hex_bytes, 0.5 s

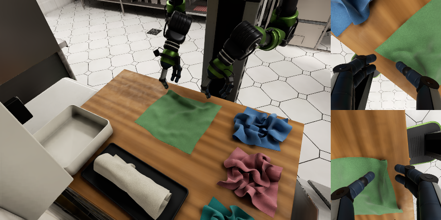R -16 533 675, -2 100 -3, 61 3 79, 40, tips 0 -31 145, 12 26 146, -12 26 146. L 161 532 582, -2 100 -4, -99 -3 -16, 39, tips 0 29 146, 12 -27 147, -12 -27 147. Base. Camera 600, -5 72 69, 100 7 0

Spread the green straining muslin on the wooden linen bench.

7E261B7898317F0800A848008008008008147FF8008147FF9CB9C77957F980666AA868008108008007E38018007E5801800800800
